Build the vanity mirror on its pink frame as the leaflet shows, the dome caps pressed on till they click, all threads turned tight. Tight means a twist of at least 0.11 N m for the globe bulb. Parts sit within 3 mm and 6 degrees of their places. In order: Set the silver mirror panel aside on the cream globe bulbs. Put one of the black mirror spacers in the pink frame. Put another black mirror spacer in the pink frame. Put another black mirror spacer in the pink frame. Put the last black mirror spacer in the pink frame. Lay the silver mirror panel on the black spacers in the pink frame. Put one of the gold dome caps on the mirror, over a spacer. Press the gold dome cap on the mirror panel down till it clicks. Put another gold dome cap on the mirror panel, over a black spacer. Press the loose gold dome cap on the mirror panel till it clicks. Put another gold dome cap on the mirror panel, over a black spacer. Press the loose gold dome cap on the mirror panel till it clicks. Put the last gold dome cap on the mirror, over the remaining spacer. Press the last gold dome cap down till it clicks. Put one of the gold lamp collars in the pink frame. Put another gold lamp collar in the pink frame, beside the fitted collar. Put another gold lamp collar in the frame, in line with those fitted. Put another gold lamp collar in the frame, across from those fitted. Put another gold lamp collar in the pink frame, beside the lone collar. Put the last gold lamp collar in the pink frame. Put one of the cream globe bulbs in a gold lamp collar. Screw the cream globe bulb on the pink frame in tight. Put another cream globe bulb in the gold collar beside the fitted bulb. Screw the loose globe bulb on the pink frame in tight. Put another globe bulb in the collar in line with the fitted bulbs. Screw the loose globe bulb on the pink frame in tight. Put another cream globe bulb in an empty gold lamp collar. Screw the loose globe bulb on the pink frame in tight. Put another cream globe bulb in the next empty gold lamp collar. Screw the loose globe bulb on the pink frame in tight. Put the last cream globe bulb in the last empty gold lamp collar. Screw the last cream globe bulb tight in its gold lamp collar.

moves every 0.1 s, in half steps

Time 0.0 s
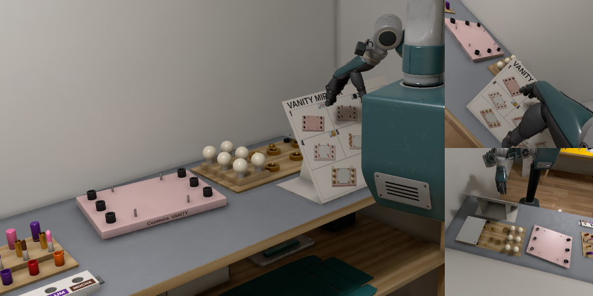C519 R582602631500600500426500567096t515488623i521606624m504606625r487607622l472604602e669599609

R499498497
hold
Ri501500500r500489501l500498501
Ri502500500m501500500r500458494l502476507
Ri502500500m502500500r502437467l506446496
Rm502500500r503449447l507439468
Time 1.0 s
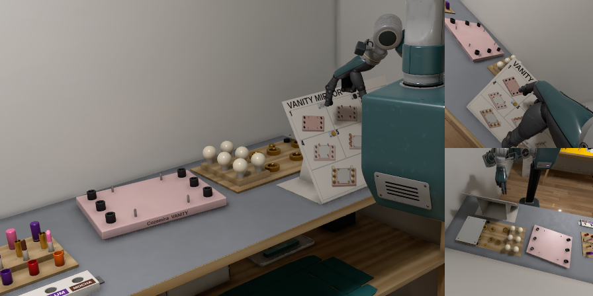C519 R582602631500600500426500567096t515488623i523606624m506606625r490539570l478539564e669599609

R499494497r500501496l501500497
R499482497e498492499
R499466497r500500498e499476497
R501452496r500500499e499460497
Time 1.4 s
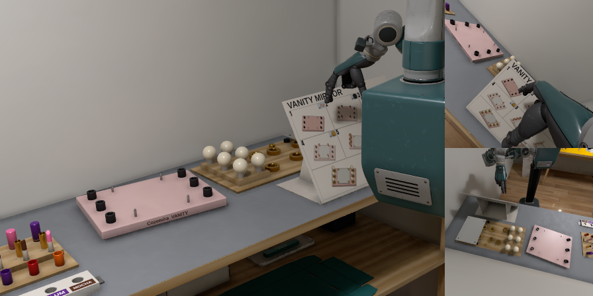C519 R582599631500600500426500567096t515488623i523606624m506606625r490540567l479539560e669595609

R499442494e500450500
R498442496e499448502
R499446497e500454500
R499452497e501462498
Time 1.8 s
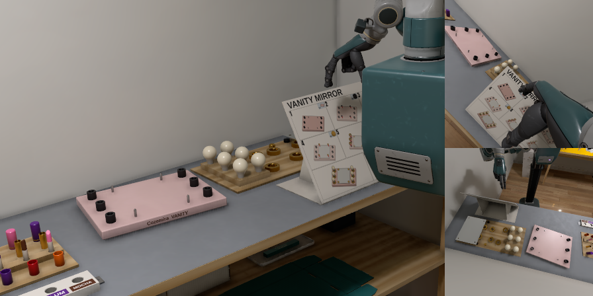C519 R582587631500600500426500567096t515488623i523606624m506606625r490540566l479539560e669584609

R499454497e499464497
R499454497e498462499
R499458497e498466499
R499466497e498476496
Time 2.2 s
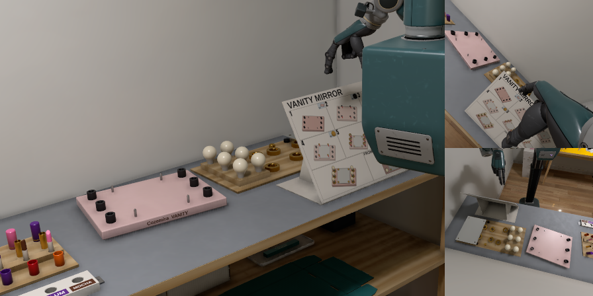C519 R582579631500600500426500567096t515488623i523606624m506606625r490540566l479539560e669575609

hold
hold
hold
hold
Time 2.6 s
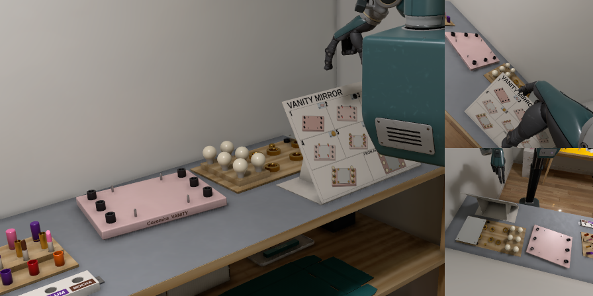C519 R582577631500600500426500567096t515488623i523606624m506606625r490540566l479539560e669573609

hold
hold
B500499501
B498497506
B496494514
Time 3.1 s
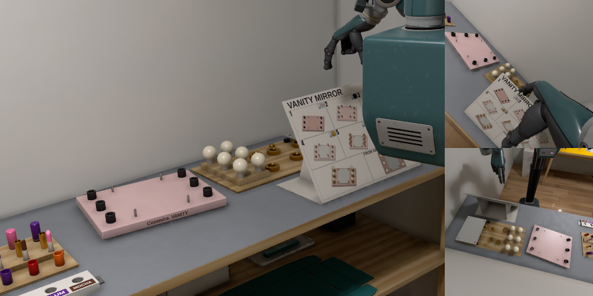C519 R581576631500600500425500566096t515488623i523606624m506606625r490540566l479539560e669573609

B493490524
B491486532
B489482539
B488478546
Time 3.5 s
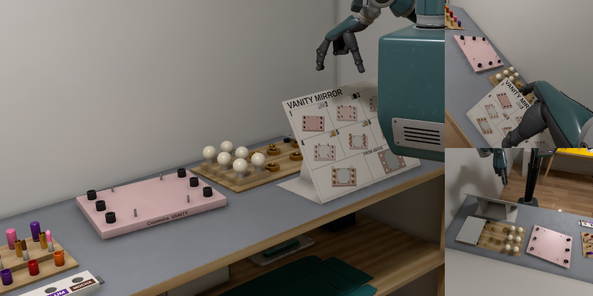C519 R576576631500600500419500559096t515488623i523606624m506606625r490540566l479539560e665573616

B486475553
B484472560
B482470566
B481467572
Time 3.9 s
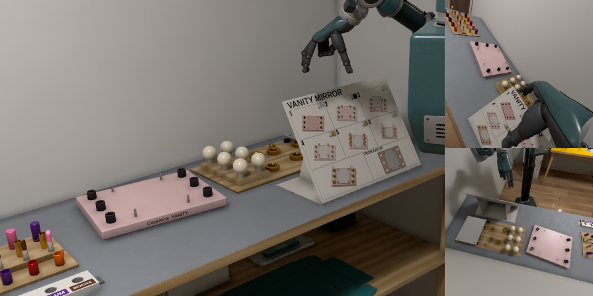C519 R567576629500600500410500544096t515488623i523606624m506606625r490540566l479539560e658573629

B481465576
B480463580
R500498497 B479461583
B478460587
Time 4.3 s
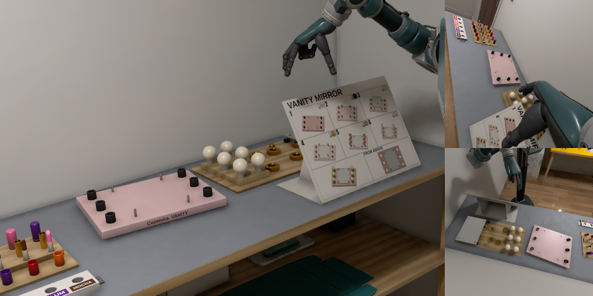C519 R555576624500600500403500522096t515488623i523606624m506606625r490540566l479539560e644573645

B478459588
B478459589
B478458589
B478458589
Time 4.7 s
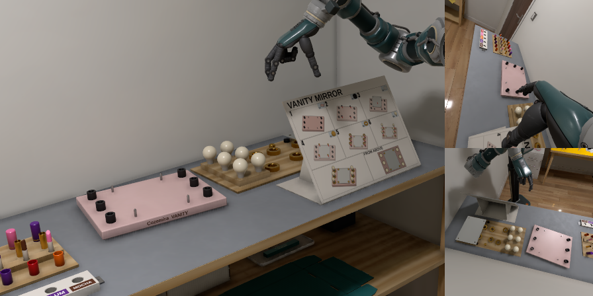C519 R546576617500600500400500500096t515488623i523606624m506606625r490540566l479539560e625573658

B478459588
B478461586
B479462583
B480464579
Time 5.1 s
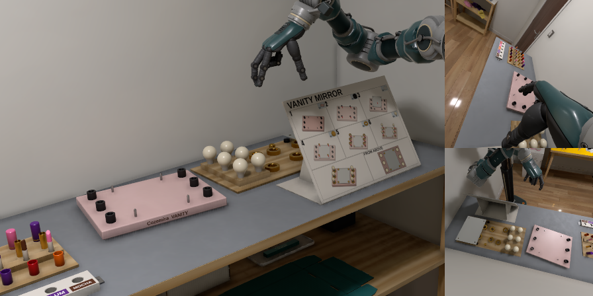C519 R537576607500600500403500476096t515488623i523606624m506606625r490540566l479539560e604573666

B481466574
B482468569
B483470564
B485473558
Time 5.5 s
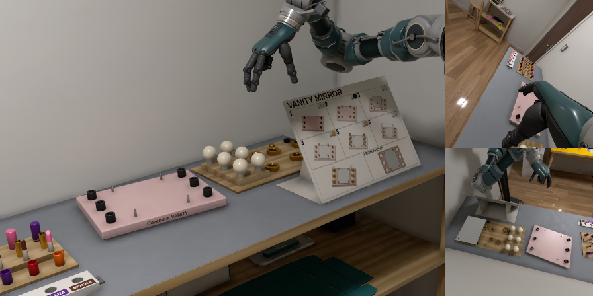C519 R531576597500600500410500455096t515488623i523606624m506606625r490540566l479539560e585573669

B486477551
B488481543
B490484536
B493487528
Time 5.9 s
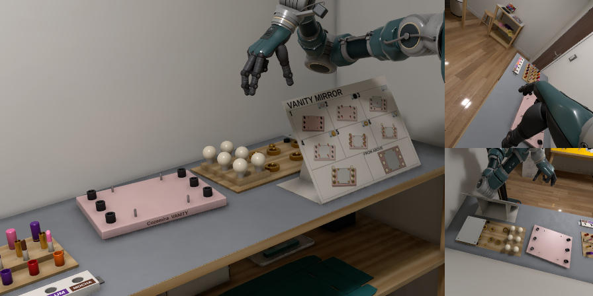C519 R529576591500600500416500446096t515488623i523606624m506606625r490540566l479539560e573573669

B495491520
B497495511
hold
hold
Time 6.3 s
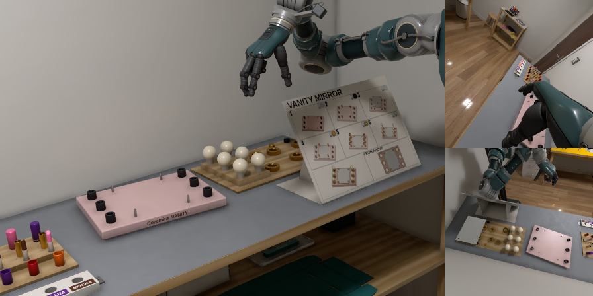C519 R528576589500600500418500443096t515488623i523606624m506606625r490540566l479539560e570573668

hold
hold
hold
B499500501
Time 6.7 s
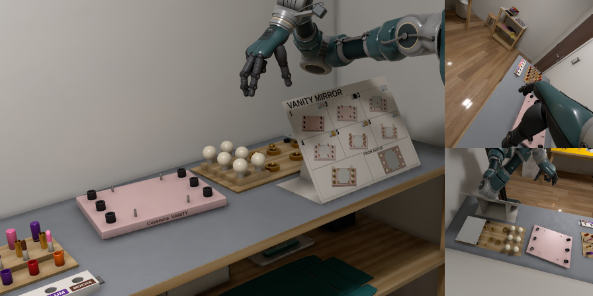C519 R528576589500600500418500443096t515488623i523606624m506606625r490540566l479539560e570573668

B494501503
B490501504
B491501503
hold
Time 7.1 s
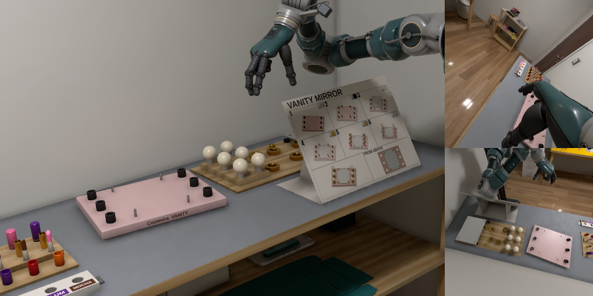C519 R531576589500600500418500442096t515488623i523606624m506606625r490540566l479539560e572573669

hold
hold
hold
hold
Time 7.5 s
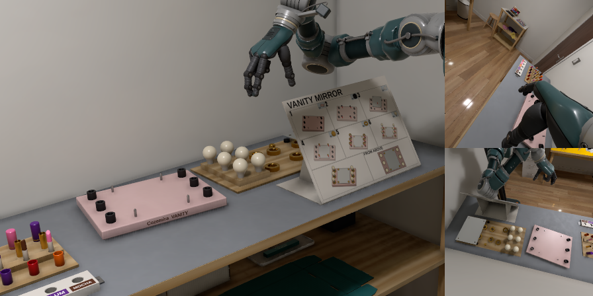C519 R530576589500600500418500442096t515488623i523606624m506606625r490540566l479539560e572573669

hold
R494490498507494498500t500502500i500495501m500498500
R482480497515486493500t500507501i500490501m500493500
R465470508526480488500t500512501i501486501m500488500
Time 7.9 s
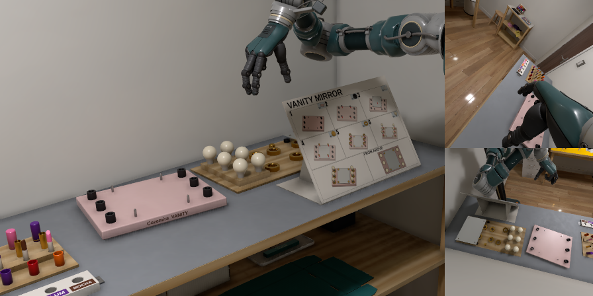C519 R528574589503600507422507437092t515492624i523598626m506602625r490540566l479539560e571564670

R455466524532478484500t500514501i501488500m500488500e512314507
R445472550534482483500t500511500i500489500m500488500e510352489
R442486575535486481500t500510500i500489500m500488500
R447506604530492481500t500512500i500488500m500488500
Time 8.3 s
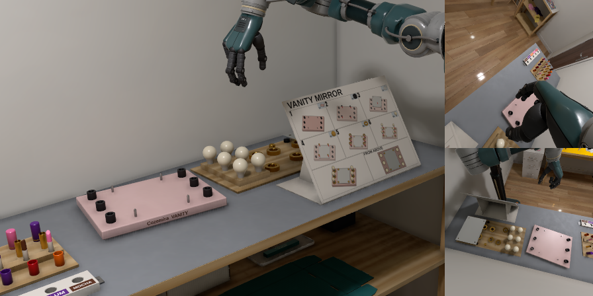C519 R517570602514594532433533434062t515507624i524583626m506586625r490540566l479539560e573533669

R455520620528498483500t500513500i500489500m500488500
R472536626523502485500t500511500i500488500m500488500
R484544624520504486500t500510500i500488500m500488500
R494554619516504487500t500509500i500489500m500488500
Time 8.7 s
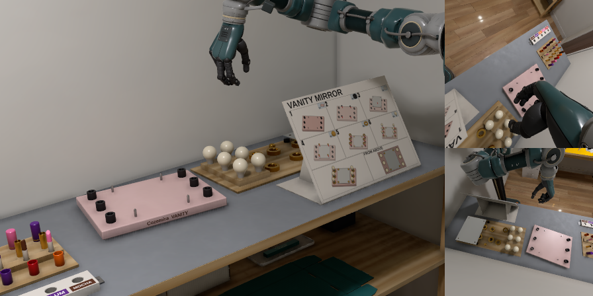C519 R511577628524586545436549441033t515521624i524568626m506571625r490540566l479539560e573544672

R500560615515506488500t500510500i500494500m500493500e492662493
R512570611513508488500t500509500i500497500m500495500e517616500
R522568619515510488500t500504500m500496500e542562520
R531572618510510489500i500498499m500498499e550550525
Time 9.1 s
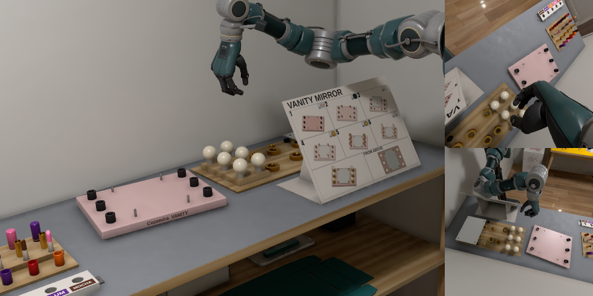C519 R513590651534580550438559448018t515530625i524563626m506563625r490540566l479539560e574570672

R532572614508510490500t500507498i499495499m500495499r500500498l500500498e555530529
R535576611508510490500t500501500i499500500m500499500r500500499l500500499e561520531
R541578607508510490500i500501500r500501500e563510532
R550578602506508489500r500500501l500500501e560514527
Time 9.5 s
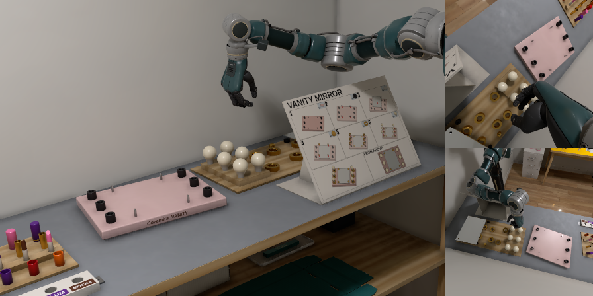C519 R520605674543575551439566455015t515531624i523562625m506562625r490540566l479539559e586575678

R556580597504508489500m500501500e557524519
R560582592503508491500
R564584588503508491500
R567584583502508490500
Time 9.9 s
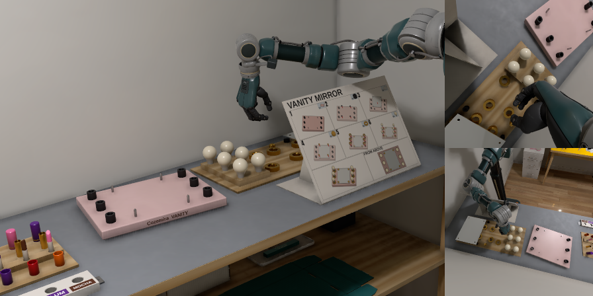C519 R532622693552570549442571460016t515531624i524562625m506562625r490540566l479539560e598581681

R571586578502508488500
R574584572502506488500
R576582565500506489500
R572576554499506491500
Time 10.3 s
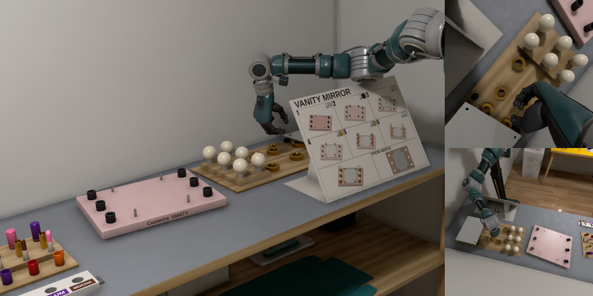C519 R546638707559565547446576463016t515531624i524562625m506562625r490540566l479539560e608586681

R566568546499506491500
R557556536498504493500
R547544528498504495500
R499494497499500502500 B500500500
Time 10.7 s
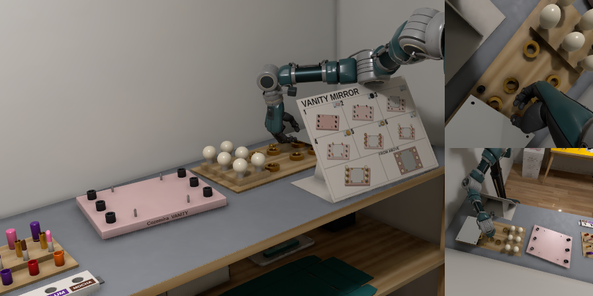C519 R554646713563563546449578464016t515531624i524562625m506562625r490540566l479539560e612589681

B500500500
R486484491499500502500
hold
hold
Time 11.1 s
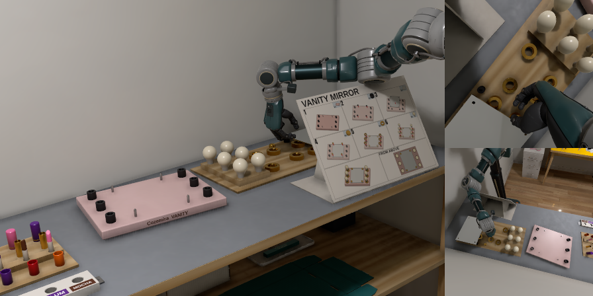C519 R553643712562563547448578464016t515531625i524562625m506562625r490540566l479539560e611588681

R499506504 B500500500
R499506504500500500500e502490505
Re502484507
hold
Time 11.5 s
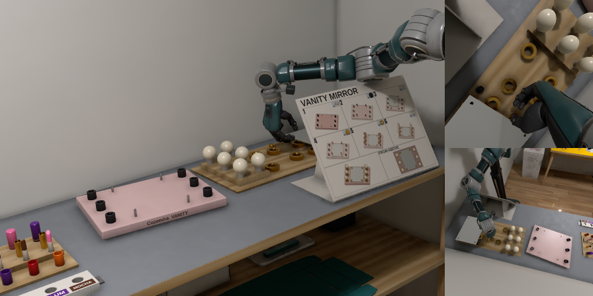C519 R552644712562563547448578465016t515531624i524562625m506562625r490540566l479539560e611586682

hold
hold
hold
R503500499
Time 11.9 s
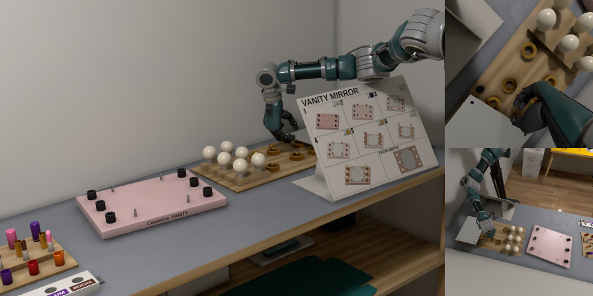C519 R553644713562563547448578464016t515531625i524562625m506562625r490540566l479539560e611586682

hold
R503498499
R503492499e498492499
R503480499e498478499
R502462501e496462499
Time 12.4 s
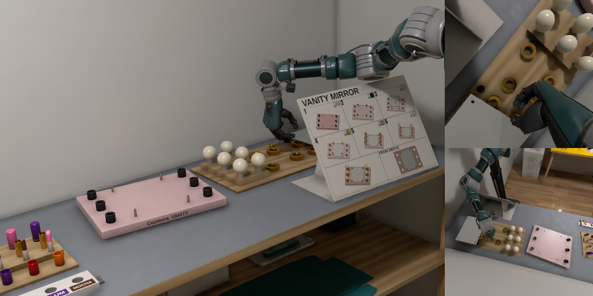C519 R553642713562563546448578464016t515531625i524562625m506562625r490540566l479539560e612584682

R503448497e496452500
R502438494e497448501
R501444496e496452500
R501454498e492456499
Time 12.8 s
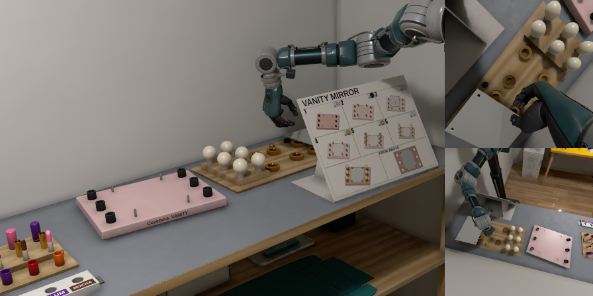C519 R553632713562563546448578464016t515531625i524562625m506562625r490540566l479539560e612574683

R501458498e492456499
R501458498e494458500
R501460496e494462500
R501464496e494464498
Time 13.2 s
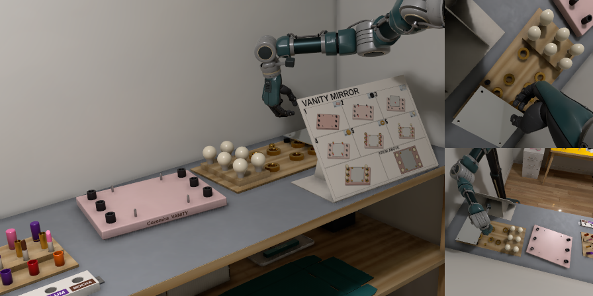C519 R553623713562563546448578464016t515531625i524562625m506562625r490540566l479539560e612566683

R501464496e492460497
R501468498e491458497
R501480498e492470497
hold
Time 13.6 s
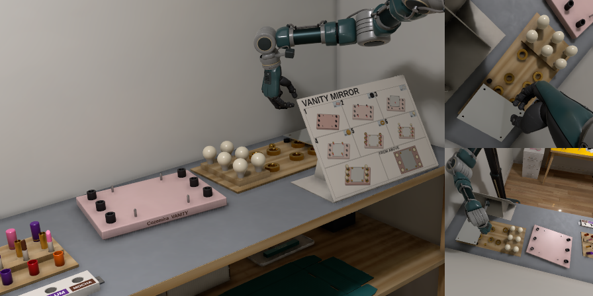C519 R553617713562563546448578464016t515531625i524562625m506562625r490540566l479539560e612559682

hold
hold
hold
hold
R501498496
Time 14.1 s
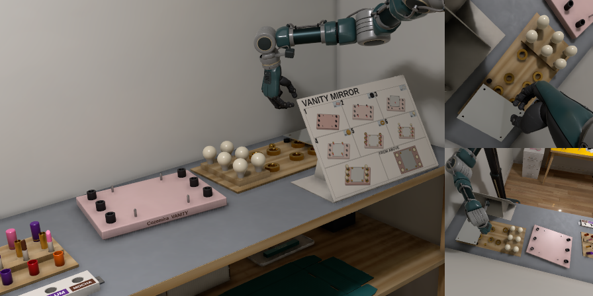C519 R553617713562563546448578464016t515531625i524562625m506562625r490540566l479539560e612559682

R498502493500498500500
R493506485498496499500
R484510475496496499500
R476514466496494500500
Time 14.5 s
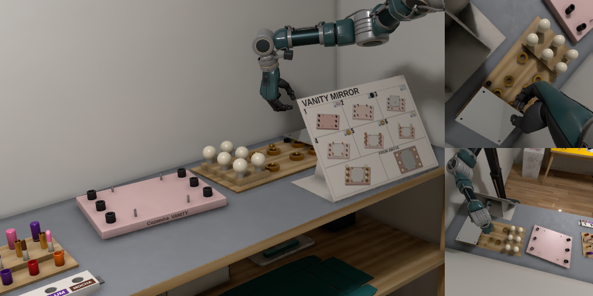C519 R550618710562563547449577462016t515531625i524562625m506562625r490540566l479539560e611559682

R471518457494492500500
R466520449494490500500
R459520442492488499500
R458520435491488501500
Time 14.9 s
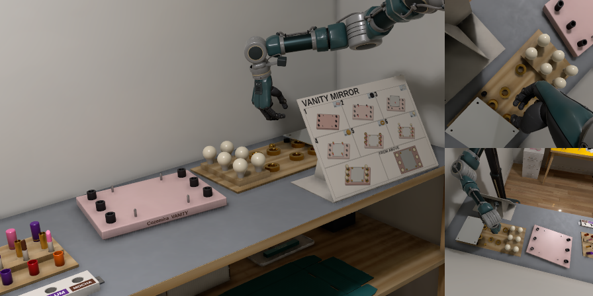C519 R544622701559565548452576456016t515531624i524562625m506562625r490540566l479539560e605561680

R455520430491486501500
R453518425491486501500e451498484
R450514422492484499500e445494482
R450510422492484499500e443492481
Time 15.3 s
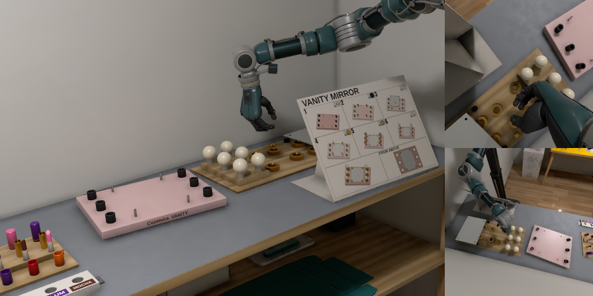C519 R534626687554568550458573447016t515531625i524562625m506562625r490540566l479539560e596561677

R452506423494484500500e446490480
R454500428493484502500e446486480
R457494431495486502500e447482481
R459490438497486501500e446476480
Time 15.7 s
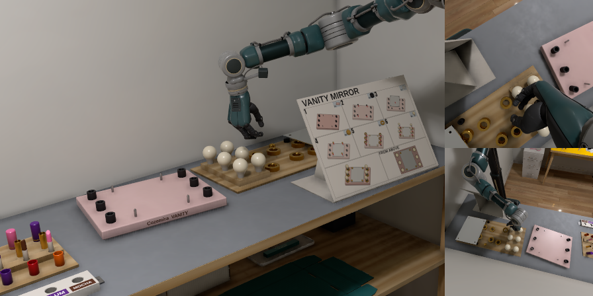C519 R523627670548570553465571439016t515531625i524562625m506562625r490540566l479539560e585558673

R462486446499488502500e449472481
R465482455499490502500e453468483
R472478466502492501500e459466485
R476472478504494501500e466464488
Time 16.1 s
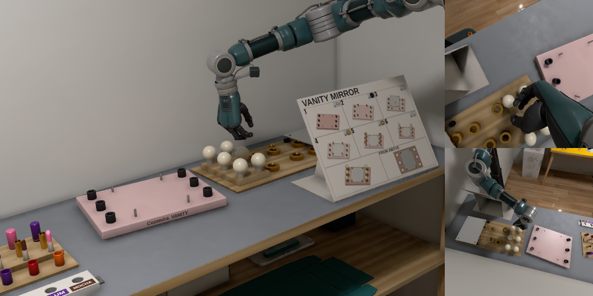C519 R515624662544569558470572437016t515531625i524562625m506562625r490540566l479539560e576551670

R481470489504496501500e469458491
R485470501506500502500e475458493
R489468513506502502500e481460495
R494468521508504503500e487458500
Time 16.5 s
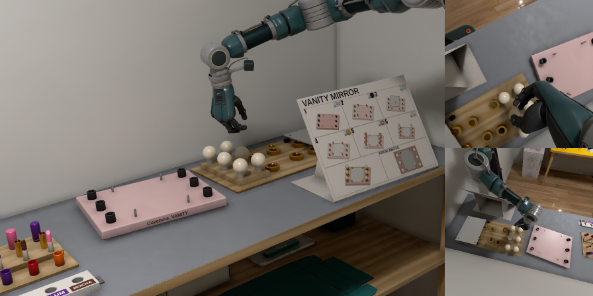C519 R512619662543567560469574439016t515531625i524562625m506562625r490540566l479539560e571542669

R500466530508508503500e489458502
R505468538508510503500e496460505
R509468546506512502500e502464507
R515472550506514502500e505468508
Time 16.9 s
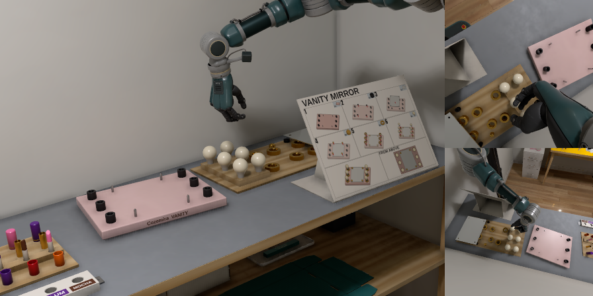C519 R512612671547565560464576446016t515531625i524562625m506562625r490540566l479539560e570532670

R521476553506516502500
R525478554506516502500
R527480553504516500500
R530482552502516501500
